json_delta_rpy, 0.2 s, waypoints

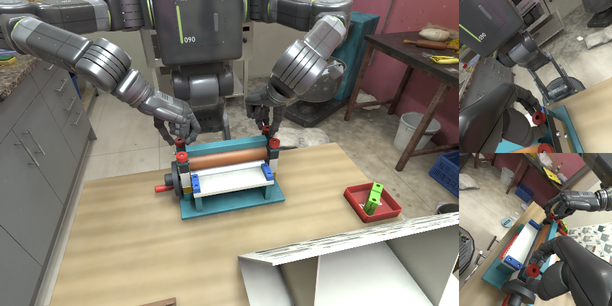R 460 -126 1061, 0 0 -100, 0 100 0, 20, tips 15 31 124, 24 65 125, 7 67 125, -10 41 58, -22 41 53. L 465 97 1060, 0 -1 -100, 99 16 0, 21, tips 17 -30 124, 24 -66 125, 6 -65 125, -9 -41 58, -22 -40 52. Base. Camera 966 -113 1429, -75 17 -64, 23 97 -1

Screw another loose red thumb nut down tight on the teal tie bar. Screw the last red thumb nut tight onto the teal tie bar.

{"right": {"position": {"x": 1.0, "y": 0.0, "z": -0.2}, "rotation": {"roll": -0.1, "pitch": 0.0, "yaw": 22.6}, "grip": 0.22, "thumb": {"thumb_x": -0.1, "thumb_y": -1.7, "thumb_z": 0.0}, "index": {"index_x": -0.4, "index_y": -1.1, "index_z": -0.3}, "middle": {"middle_x": -0.2, "middle_y": -1.0, "middle_z": -0.4}, "ring": {"ring_x": -0.1, "ring_y": 0.4, "ring_z": -0.6}, "little": {"little_x": 0.6, "little_y": 0.0, "little_z": -0.2}}, "left": {"position": {"x": -0.4, "y": 1.3, "z": -0.5}, "rotation": {"roll": 0.2, "pitch": -0.2, "yaw": 22.6}, "grip": 0.23, "thumb": {"thumb_x": -0.1, "thumb_y": -1.2, "thumb_z": -0.4}, "index": {"index_x": 0.0, "index_y": -1.7, "index_z": 0.1}, "middle": {"middle_x": -0.1, "middle_y": -0.7, "middle_z": -0.2}, "ring": {"ring_x": -0.2, "ring_y": -0.4, "ring_z": -0.6}, "little": {"little_x": 0.6, "little_y": -0.3, "little_z": -0.2}}, "base": {"forward": 0.0, "left": -0.2, "turn_left": 0.0}}
